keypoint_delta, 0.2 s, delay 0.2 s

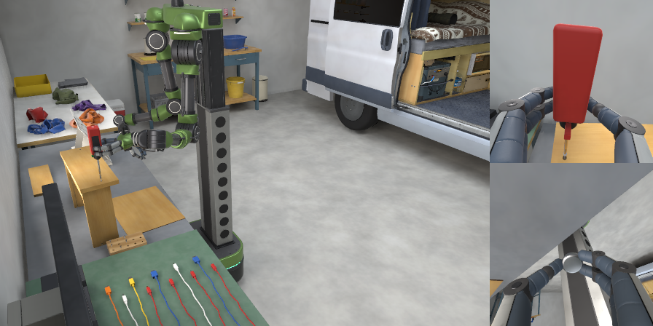R -628 973 2150, 57 82 2, 15 -13 98, 20, tips 0 -19 144, 12 18 145, -12 18 145. L -586 604 1408, -87 7 -49, -49 1 87, 35, tips 0 25 144, 12 -27 146, -12 -27 146. Base. Camera 1045, 0 43 90, 100 1 0

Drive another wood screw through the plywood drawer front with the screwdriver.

R499500499503498514499501485t500541474i500467483m500466481 L499512499507505489492506514t500458475i500536484m500536484 B500500500
